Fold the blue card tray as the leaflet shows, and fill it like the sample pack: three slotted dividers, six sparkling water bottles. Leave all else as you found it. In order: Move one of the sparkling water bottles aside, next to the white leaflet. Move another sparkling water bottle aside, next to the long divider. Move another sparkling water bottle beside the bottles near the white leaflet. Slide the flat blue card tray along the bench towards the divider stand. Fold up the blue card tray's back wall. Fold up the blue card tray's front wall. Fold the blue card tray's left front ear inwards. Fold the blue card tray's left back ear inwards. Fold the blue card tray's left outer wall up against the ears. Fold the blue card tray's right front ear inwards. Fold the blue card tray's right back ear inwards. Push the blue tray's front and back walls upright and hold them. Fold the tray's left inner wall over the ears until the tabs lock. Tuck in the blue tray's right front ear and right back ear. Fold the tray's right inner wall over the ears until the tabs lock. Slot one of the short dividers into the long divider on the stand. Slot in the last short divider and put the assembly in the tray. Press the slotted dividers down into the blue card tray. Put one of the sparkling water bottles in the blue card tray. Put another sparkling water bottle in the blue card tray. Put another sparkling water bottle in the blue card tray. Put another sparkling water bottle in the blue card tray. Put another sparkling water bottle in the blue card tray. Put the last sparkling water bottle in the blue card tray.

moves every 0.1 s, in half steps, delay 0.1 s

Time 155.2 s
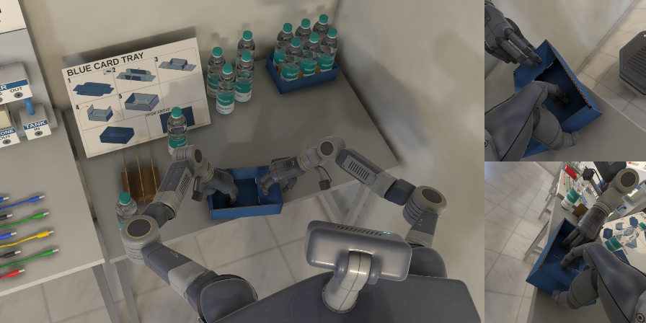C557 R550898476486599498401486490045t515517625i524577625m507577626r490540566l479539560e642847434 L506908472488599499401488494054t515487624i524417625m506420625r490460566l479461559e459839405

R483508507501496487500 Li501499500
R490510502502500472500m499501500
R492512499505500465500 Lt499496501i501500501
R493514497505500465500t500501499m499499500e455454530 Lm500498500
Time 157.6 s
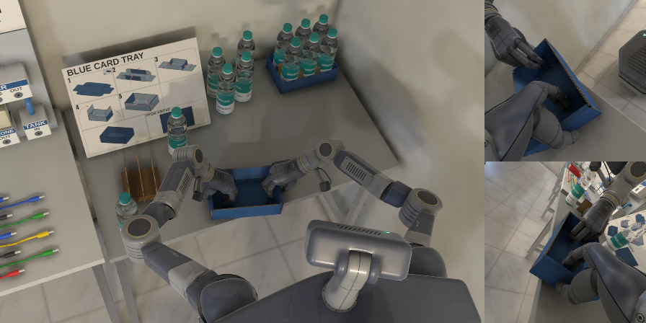C557 R552904478487599498402487488015t515533623i523563625m506563625r490542558l478541553e640850433 L506908472487599499401487494044t515486625i523427625m506425625r490459563l479461557e459839405

R503492500499502513500t503526489m500485493r500501499 Lt500497500
R503492500499500513500t503527489i497486495l500500499
R503494500500500510500t503528488m500484492r500501499
Rt503528488i498485494r500500499 Lr500500501
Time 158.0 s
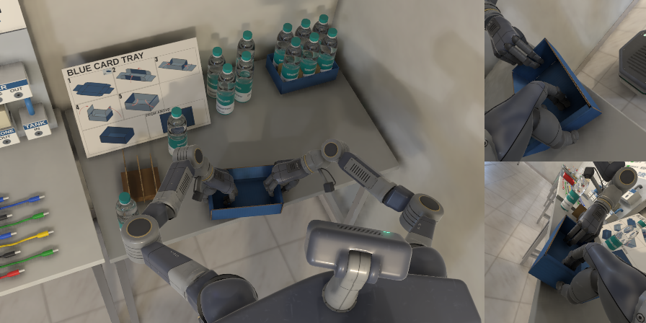C557 R552904478479598497403479489013t515534623i523562625m506562625r490543558l478541552e641853431 L506908472488599499401488494045t515486625i523427625m506425625r490459564l479460558e459839405

R499496498t503528487m499484492r500500499l500501499 Ll500500501
Rt504530486i498485494m498484492
hold
hold
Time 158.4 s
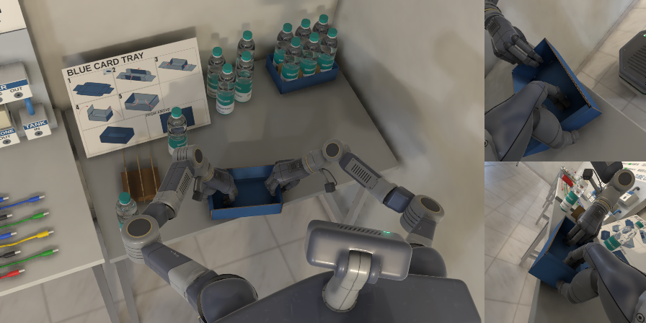C557 R553903478478597498403478489008t516535623i524558623m506558624r490543557l478542551e642854430 L506908472488599499401488494045t515486625i523427625m506425625r490459565l479461558e459839405

Rt504531485i498490496m500489494r500500499
hold
R496496498499500498500t503527488i499493498m500491496 Lt500494499m500500501
R496498498500500490500t502521492i500496499m500494497e493480515 L497506495500500500500t500490499i500498500m500502500r500500498l500500499
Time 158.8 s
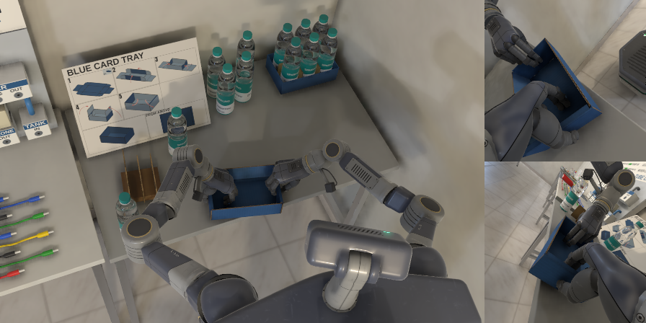C557 R553903478478598498403478489004t516536623i522556623m506555623r490543557l478542551e642854430 L506908472488599499401488494045t515486625i523427625m506425625r490459565l479461559e459839405

R493500497502500482500t501516494i500498499m500496498 L492504496500498497500t500487498i500499500m500503499r500500497l501500497
R490504497502500479500t501513496i500498499m500497498 L490500497501498494500m500503499
R492508496502500479500t500510497i500499500m500498499 L489496495500498493500t501489499i500503500m500503500r500500497l501499498
R497514495501500484500t500508497i500499500 L492492496501498492500i500503500r500500497l500500498
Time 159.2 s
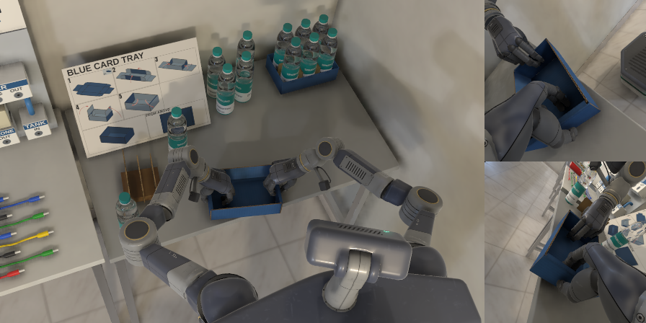C557 R552904479489599499401489488005t516536623i523557623m506556623r490543556l478542551e640849434 L505908472490600499401490493039t515481624i523425625m506428624r490459562l479461556e458840404

R499516496t500507498i500501500m500499500 L493490497501498492500t500492499i500503500m500503500l500500498
R499522496t500506498 L493490497501498492500t500492499i500503500m500503500r500500497l500500498
R501530494 L490490500501496492500i500503500m500503500r500499497l500499498
R502532496t500505499m501500500 L488492501l500499498
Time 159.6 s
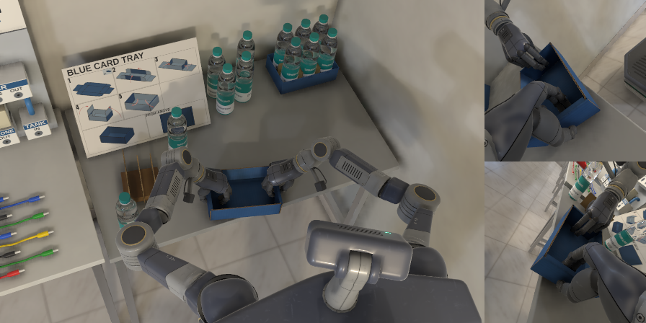C557 R552905478495600500401495488006t515536623i523558624m506557624r490544555l478542551e638847435 L503907472497600500400497491032t515478624i523430625m506432624r490458560l479460554e456841401

R500500500500500500500t501506498 L500502500500500500500t500490498i500502500m500503500r500499498l500499498
R500498500 Lt500491499i500503500r500499498
Rt501508498i500499500m500498499 Lt500492499m500503500r500499498l500499499
hold
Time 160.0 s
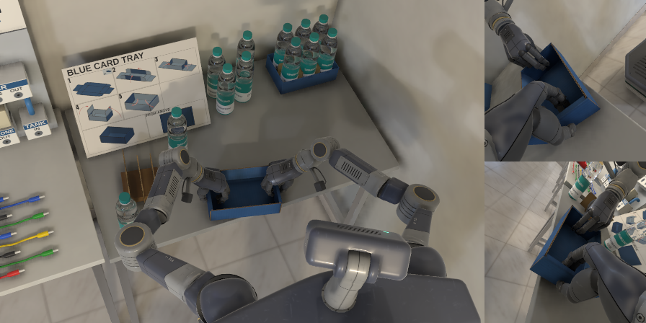C557 R551905479494600501401495488008t516535623i523558624m507557624r490543556l478542551e638848435 L502907472497600500400497491025t516474624i523433625m506435624r490457557l478459551e456841401

hold
L505500497
Rm499499500
hold
hold
Rt500508498
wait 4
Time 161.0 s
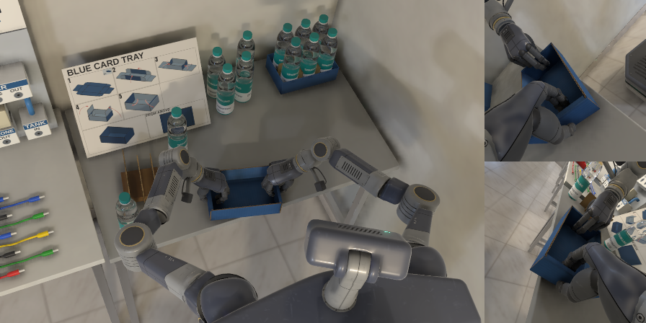C557 R552905479494600501401494488007t515535624i523557624m506557624r490543556l478542551e638848435 L502907472497600500400497491022t515473624i523434625m506436624r490457556l478458551e456841401

hold
hold
hold
hold
Ri500500501
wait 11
R501506494499500498500 L506502498498502501500
R503510490498500497500 L506504498500502503500
R503518490 L503500498500500500500
R503526493 L499496498501498494500
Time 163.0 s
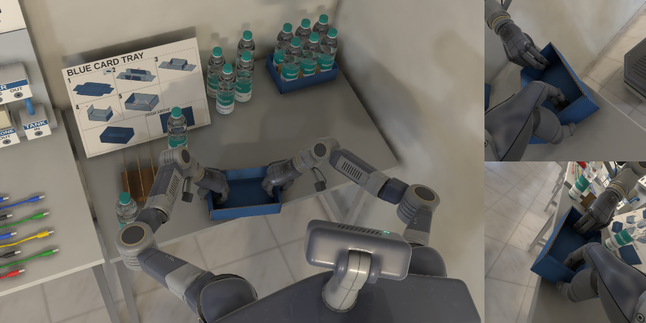C557 R552905479495600500401495489007t514535624i523557625m506557624r490543556l478542551e638848435 L502907472496600500400496491022t515472624i523434625m506437624r490457556l478458551e456841401

R503532493 L494494499501498492500t501491498i500503500m500503500
R503538493t501507498 L492492499500498490500m500503499
L490492500499496491500t501492498
L491494501500498493500t501493498i500502499m500502499
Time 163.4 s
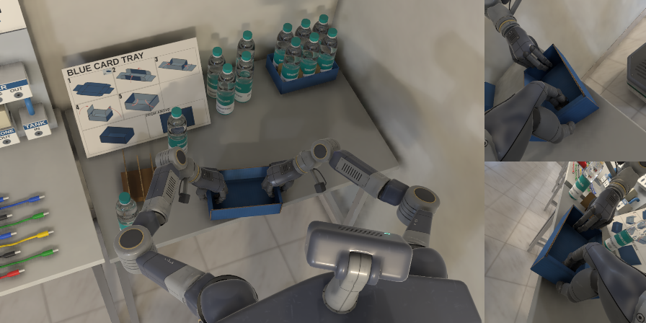C557 R552906479494600502401495488008t515534624i523557625m506556624r490543554l478542551e638848435 L501905472501600501401501490016t515469624i523436625m506439624r490456556l478458551e455842400

Li500502500
L498498501t500496499m500501500
R507536493 Li500501500
Lm500501500
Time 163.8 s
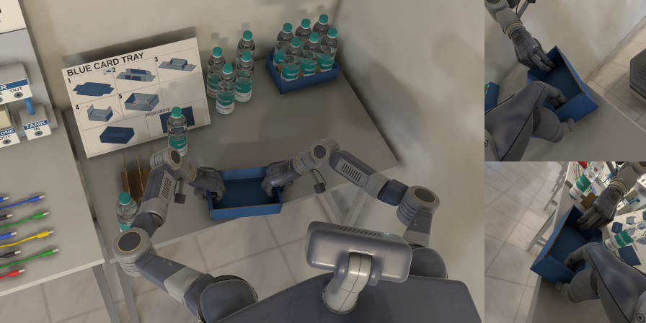C557 R551906479494600503401495488008t515533624i523557625m506556624r490543553l478542551e638849435 L500905472504600501401504489010t516464623i523438625m506440623r490456556l478458551e455843399

Lt500496499i500501499
Li500501500
Lm500501500
hold
Li500501500m500502500
hold
L501502502t500496499
Li500501500
Lm500502499
Lt500495499
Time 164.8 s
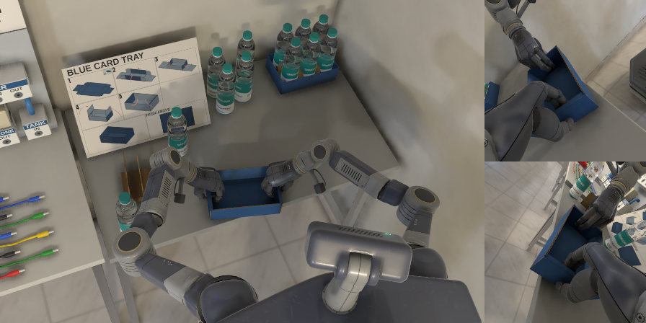C557 R551906479495600503401495488008t515533624i523557625m506556624r490543553l478542551e638849435 L500905472504600501401504489008t516464623i523440624m506441624r490457556l478458551e455843399

hold
hold
Li500501500m500503500
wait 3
Lt500496499
Lt500498500i500499500m500501499r500501501l501500501
Lt500499500r500501502l501501502
Lr500501503l501501503
Lt500499500m499500500r500501503l500501503
Lr500501503
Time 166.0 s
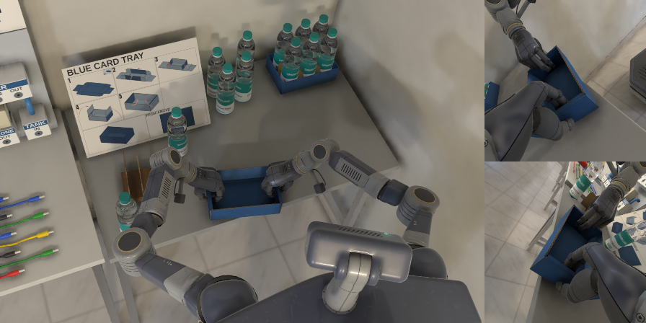C557 R551906479495600503401495488008t515533624i523557625m506556624r490543553l478542551e638849435 L500905472504600501401504489008t515464624i523440625m507442624r490458558l479459553e455843399

Lm500501500l500501502
hold
Lt500499500m500501500
Lr500501501
Lt501500500r500501502l500500501
hold
R507536493 Li500499501l501500502
Lt499500500r500500502
hold
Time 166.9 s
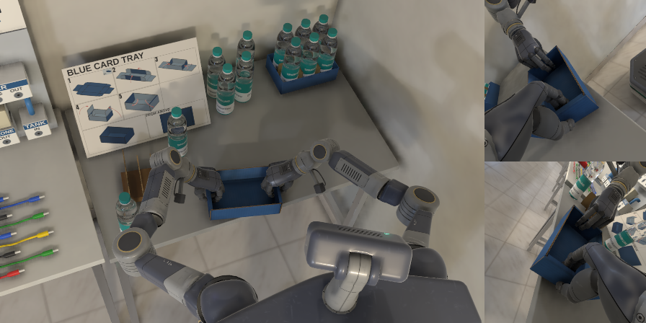C557 R551906479495600503401495488008t515533624i523557625m506556624r490543553l478542551e638849435 L500904472504600501401504489010t516465624i523440625m506441625r491460562l478460556e455843399

hold
R507524493t501511497i500499499m500499499 L506502505500498500500t500498500i500501500
R508512494t501516495i499497498m500497498e498494504 L511502512500496500500t501493498i500504499m500504499r499500500
R508502501492498499500e497492502 L518500519500494500500t501486496i499507498m500506498r499499498l500500498
R512492511494498499500t502516495i500496499m500495499 L523500523500494500500t501482493i499507497m500507497r500500497
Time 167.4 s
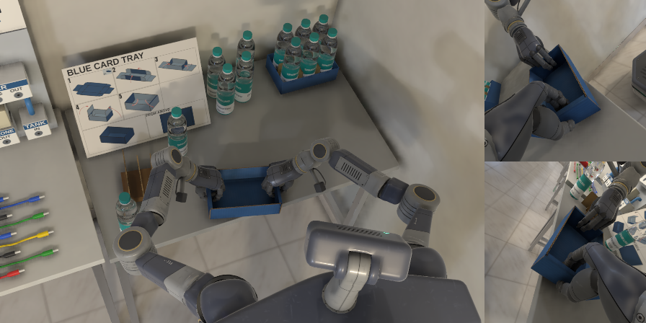C557 R552906479496600501401496488006t515535624i523556624m506556623r490543554l478542551e638847435 L501905474504600501401504487009t515467625i523441625m506444624r490460563l479460558e455843399

R517492525496496501500 L529500524499494498500r500500497l500500498
R522494538498492501500 L531500522t501482494i500503499r500500497l501499498
R523498540500492500500t502517494m500497498 L528502519500496500500l501499498
R522502538500494500500 L524502520500494500500r500499497l500499498
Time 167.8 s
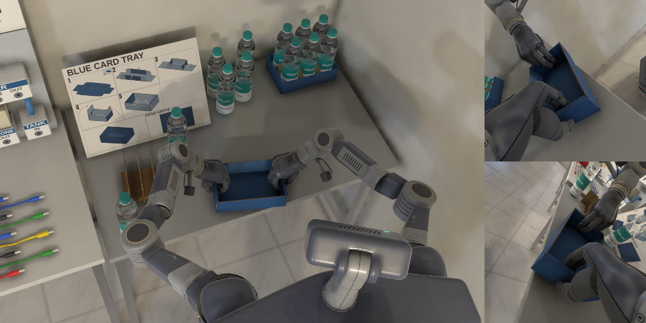C557 R557905486496600500401496484005t515535624i523555624m506554624r490543556l478542551e636846437 L506905479504600500402504483005t515465624i523445624m506445624r490459560l479460555e459843404

R519504533498494501500 L519504516m499506498l500500498
R516504526498496501500t501513496i499498499 L515504511502498499500t501488496i499503499m500505498
R509502513t500504499i500499500m500499500 L508504504t500496499i500501499m500502499r500500501l501500500
Rt500499500i500501500m500501500 Lt500501500i500500499m500499500l500500501
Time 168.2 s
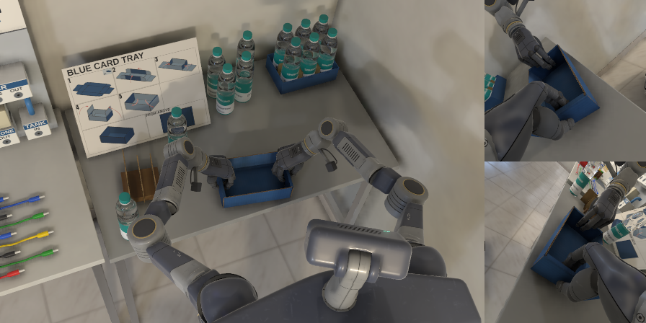C557 R560905493495600499402495480006t515535624i523556624m506555624r490543556l478542551e630845439 L509905483504600501402504480005t516464624i523444624m506444624r490459557l479459552e463843407

Rt500498500i500502500m500502500 Lt500503500i500498500m500498500
Rt500497500i500503500m500503500 L500504497t500504500i500497500m500497500
Rt500496500i500504500m500504500 Lt500504500i500496501m500496500
Rt500493500i501508501m500509501r500499502l501498502 Lt499507500i500493501m500492501r500502503l501501502
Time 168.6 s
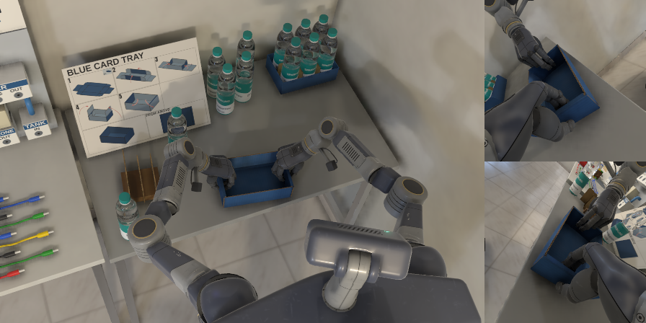C557 R560905493495600499402495480011t515532624i523558624m506558624r490543556l478542551e630845439 L509905483504600501402505480011t516468624i523441624m506441624r490459558l478459553e463843407

R502500499i500508501m500508501r500498506l500499503 Li500493501m500492501r500503505l501502503
Ri500506501m500506501r500498505l501498506 Li500494501r500501508
Rr500497506l500499504 Lr499499507l500501503
Rr500498506 Lr499499507
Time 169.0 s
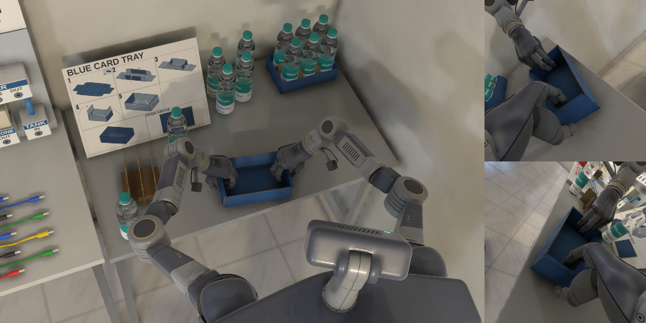C557 R560905493495600499402495480026t515526624i523567625m506567625r490541560l478540556e630845439 L509905483504600502402505480025t515474624i523433625m506433625r490461563l479461556e463843407

Ri500501500m500501500r500498506l500500502 Lr499499506l500500502
Rr500500506 Lr500498506
Rr500501506 Lr500498506l500499501
R500504497l501500502 L503506498
R500494497499498498500r499503506 L503496498e503488508
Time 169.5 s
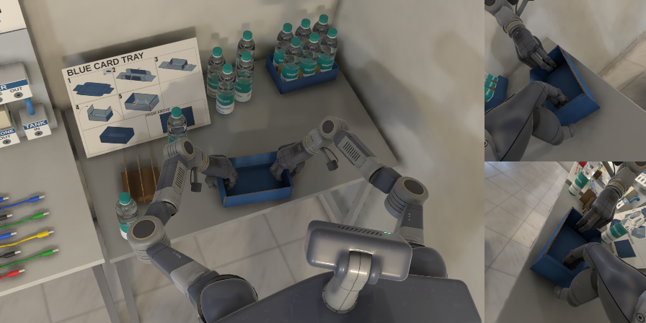C557 R561904493495600500402495481027t515525624i523568625m506568625r490538565l478540558e630845439 L509904483505600502402505480026t515474624i523433625m506433625r490460566l478461559e463843407

R499478498 L503480498
R499454498e506472508 L500456497r500499502
R501436494r500499498 L499434496r500501498
R501430494r500499497 L501428494r500501497
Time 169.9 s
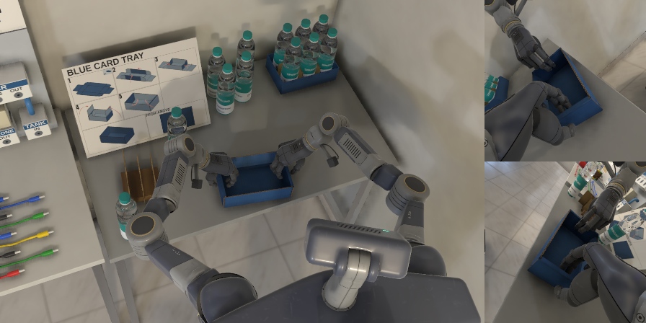C557 R560899494496600499402496480027t515525624i523568625m506568625r490541571l479540560e631842440 L509900483504600501402504480026t515474624i523433625m506433625r490459571l478461559e461839407

R500432497r500499497 L500434497r500501497
R500448497r500500498 L499448498r500500498e499470508
R499464498r500500498 L500464497r500500498
R500480497 L500482497
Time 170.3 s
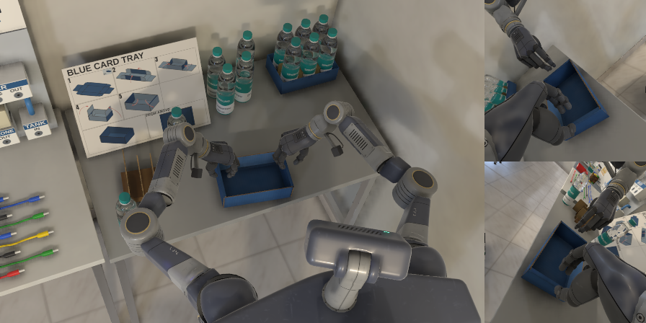C557 R561886493496600499402496480027t515525624i523568625m506568625r490540568l479539560e634836441 L509885483504600501402504480026t515474624i523433625m506433625r490460567l478461559e459833407

R500494497
hold
hold
hold
hold
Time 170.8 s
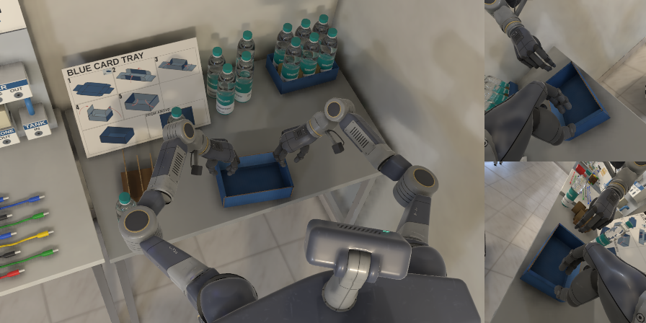C557 R561883493496600499402496480027t515525624i523568625m506568625r490540567l479540560e634835441 L509883483504600501402504480026t515474624i523433625m506433625r490460566l478461559e459831407

L500498497
R501498494 L501498494
hold
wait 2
R501488494
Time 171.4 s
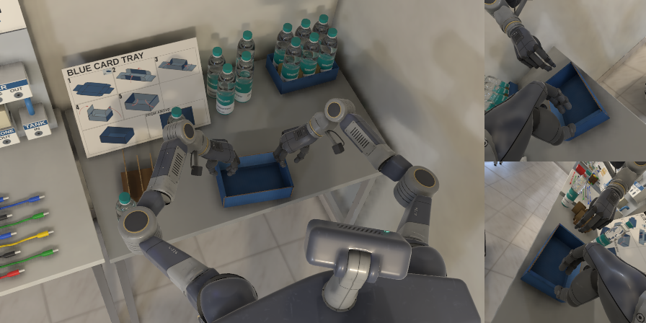C557 R561883493496600499402496480027t515525624i523568625m506568625r490540567l479539560e634835441 L509883482504600501402504480026t515474624i523433625m506433625r490460566l478461559e458831407

R504474488
R505458477e521480495
R506450467e527472496 L500498497
R508456453
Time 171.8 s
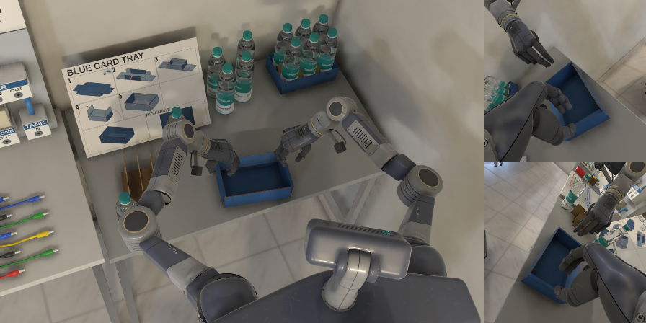C557 R561878490496600499402496480027t515525624i523568625m506568625r490540567l479540560e637832440 L509883483504600501402504480026t515474624i523433625m506433625r490460566l478461559e458831407

R510472444
R508484453
R506492467
R502496482
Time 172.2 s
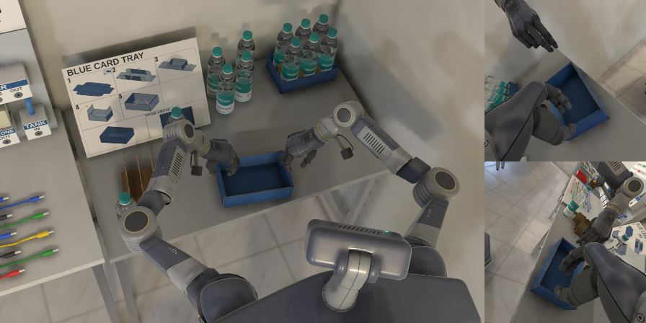C557 R563871480496600500402496480027t515525624i523568625m506568625r490540567l479539560e646830437 L509883482504600501402504480026t515474624i523433625m506433625r490460566l478461559e458831407

R500498493
hold
hold
B502500503
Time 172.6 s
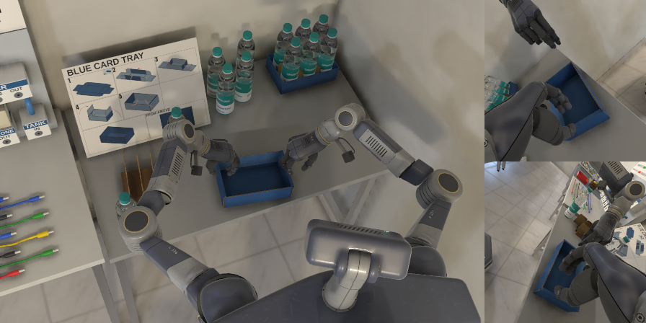C557 R563871478496600499402496480027t515525624i523568625m506568625r490540567l479539560e647831436 L509883483504600501402504480026t515474624i523433625m506433625r490460566l478461559e458831407

B509501514
B519502530
B529504545
B536506556
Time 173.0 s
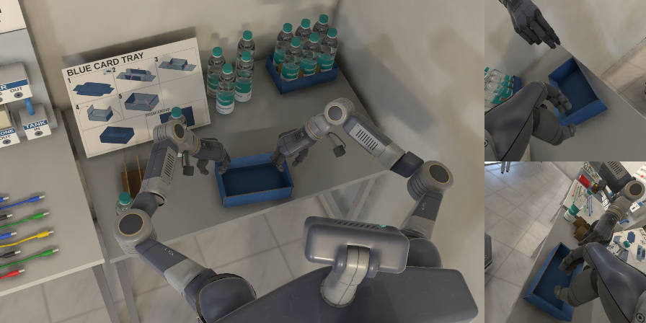C557 R554870483495600499404495474027t515525624i523568625m506568625r490540567l479539560e641831444 L499883484504600502404504474026t515474624i523433625m506433625r490460566l478461559e455831406

B541507563
B543507567
B542506567
B539506563
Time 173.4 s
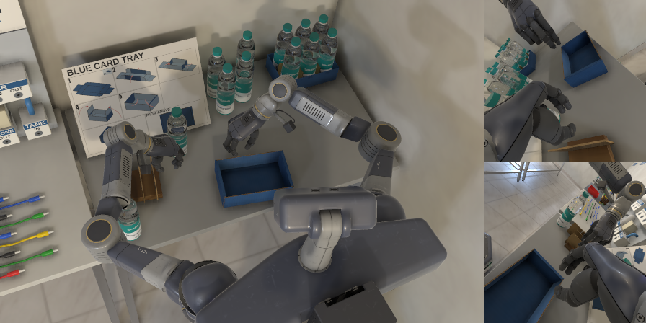C557 R518871496496600498411496455027t515525624i523568625m506568625r490540567l479539560e614831473 L465884486504600502411504455026t515474624i523433625m506433625r490460566l478461559e438831401

B535505555
B528504544
B518503530
B508502514
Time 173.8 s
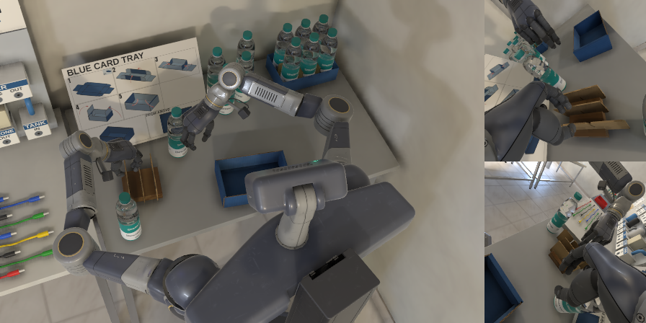C557 R489871501497600497419496441027t515525624i523568625m506568625r490540567l479539560e585831495 L438884482504600502419505442026t515474624i523433625m506433625r490460566l478461559e424831393

hold
hold
hold
hold
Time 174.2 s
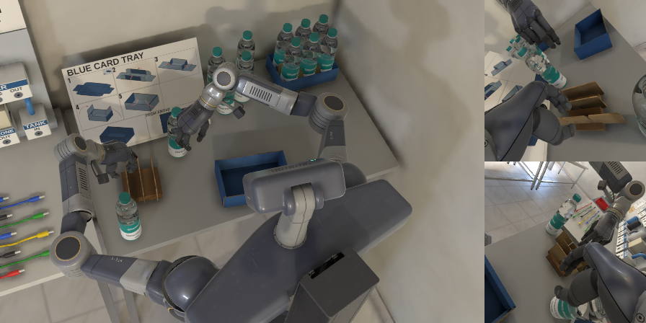C557 R488870500496600498420496440027t515525624i523568625m506568625r490540567l479539560e581831497 L437883481503600503419504441026t515474624i523433625m506433625r490460566l478461559e422831391

hold
hold
hold
hold
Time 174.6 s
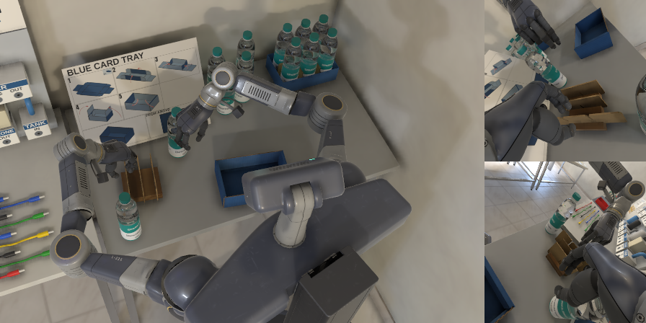C557 R487871500497600497420496440027t515525624i523568625m506568625r490540567l479539560e581831497 L436883481504600503419504441026t515474624i523433625m506433625r490460566l478461559e422831391

hold
R488504494500504500500t500502500i500499500m500499500 L494496485502496499500
R475508488499508498500t500505500i500495500m500495500 L485490469503494498500
R456512480498514497500 L476484448507490495500
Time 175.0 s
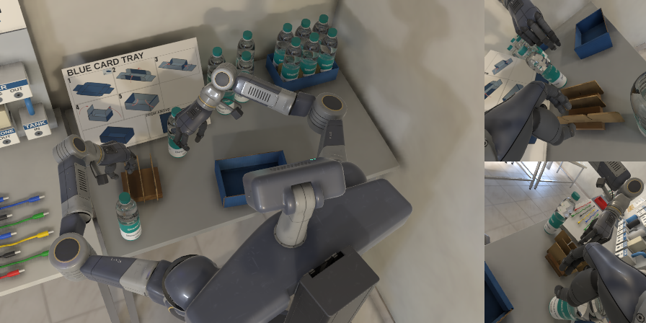C557 R485872499497600497419496442026t515526624i523567625m506567625r490540567l479539560e580831497 L435883479504600503421505439026t515474624i523433625m506433625r490460566l478461559e421832389

R441518475495518496500i500499500m500499500 L467480433509484491500
R428520470495522496500t501508498i500497499m500497499r500501498l500500498e443498499 L462476422509482491500e482510402
R419522469497526495500t500502500i500498500m500499500r500500499l500499500e436494496 L459476414510482490500e489508395
R418522470495526496500t501507498i500495499m500496499r500500498l500500499e430496491 L458476412510480490500e498512394
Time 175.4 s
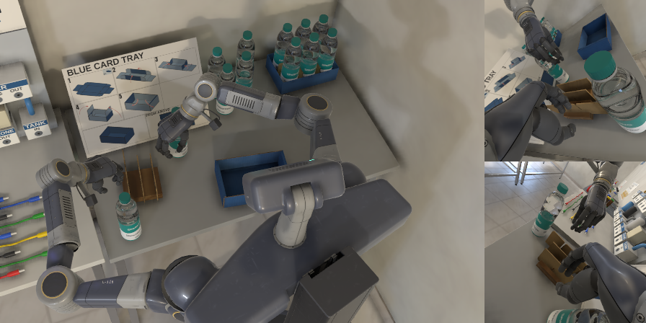C557 R474875495499600494412497453017t515531624i524564625m506564625r490540566l479540559e571831497 L429879467508599510428512432026t515474624i523433625m506433625r490460566l478461559e417834371

R419520472495526496500t500497501i500501501m500501501r500500501l500500501 L458474412510480490500
R427518476495524496500m500501501 L460474413510480490500
R436516479496520498500 L460474413510480490500e523516411
R452512485498516497500 L460474413509482491500e527510417
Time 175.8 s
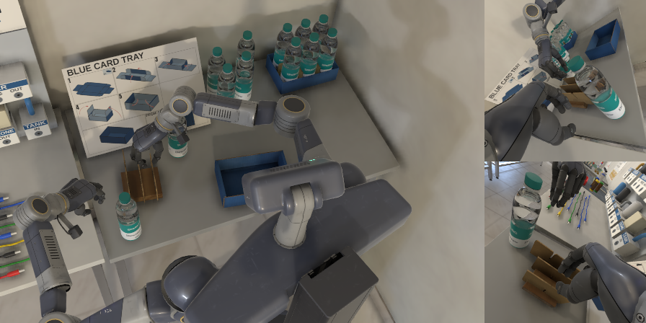C557 R455880488502599490404499471015t515533624i524562626m506563625r490540566l478539559e556831494 L420873447513597520440524423026t515474624i523433625m506433625r490460566l478461559e420838347

R469506490499510498500 L460474416509482491500e531512426
R487502495 L465476422509482491500e532516438
L469480429507484493500e531512446
L478484447505488494500e522506465
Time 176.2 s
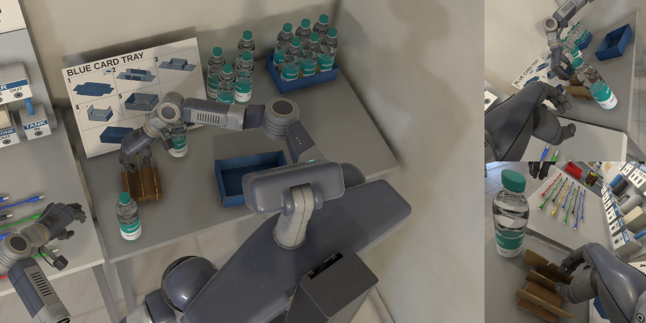C557 R447882485503599488402500478017t515531624i524563626m506563626r490540566l478539560e548830492 L411868429515594530454533418026t515474624i523433625m506433625r490460566l478461559e427841329

L486490466505492497500e512502482
R503500500500502500500 L493494483502496499500
hold
hold
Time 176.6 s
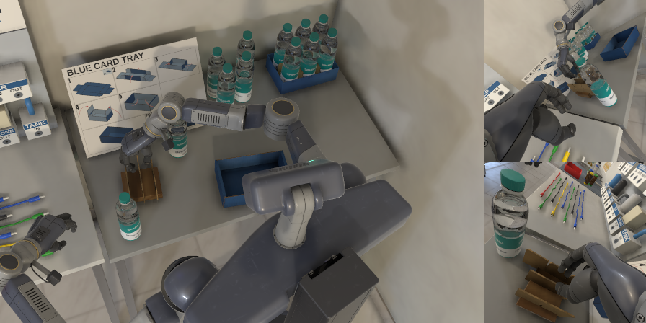C557 R447882486503599488402500479017t515531624i524563626m506563626r490540566l478539560e548830492 L407866420516593534461538416026t515474624i523433625m506433625r490460566l478461559e431842323

hold
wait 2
R503496500 L503498500
hold
hold
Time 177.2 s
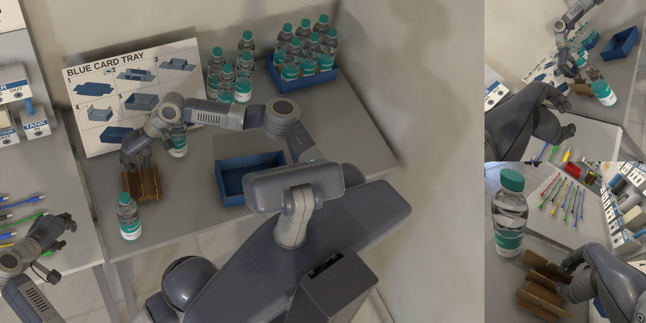C557 R447882486503599488402500479017t515531624i524563626m506563626r490540566l478539560e548830492 L407865420516593534461538416026t515474624i523433625m506433625r490460566l478461559e431842323

hold
R504512499
R507526500
R507534500
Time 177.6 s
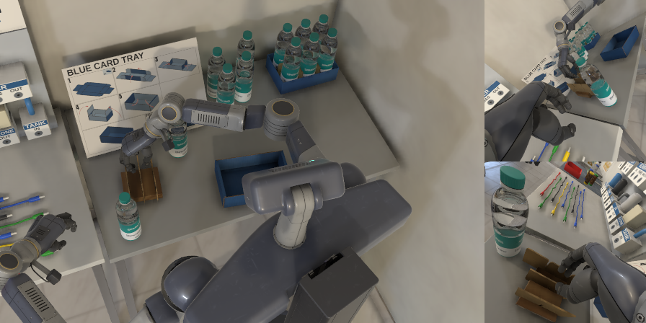C557 R448884486503599488402500479017t515531624i524563626m506563626r490540566l478539560e548831492 L407865420516593534461537416026t515474624i523433625m506433625r490460566l478461559e431842323

R507538500e498516497
R504536499
R502528499
R502514499
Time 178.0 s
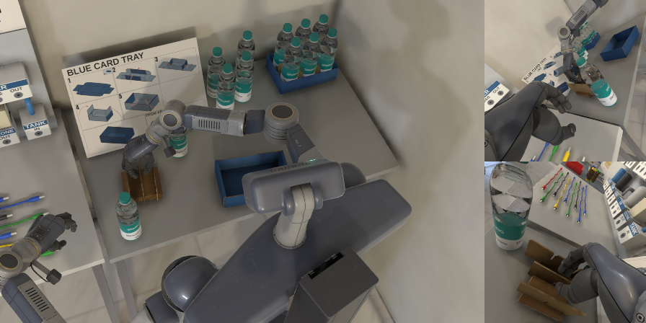C557 R448892486503599488402500479017t515531624i524563626m506563626r490540566l478539560e549835491 L407865420516593534461537416026t515474624i523433625m506433625r490460566l478461559e431842323

hold
hold
Rt500504500i500494500m500495500
Rt500505500m500494500
Rt500505500i500493499m500494499
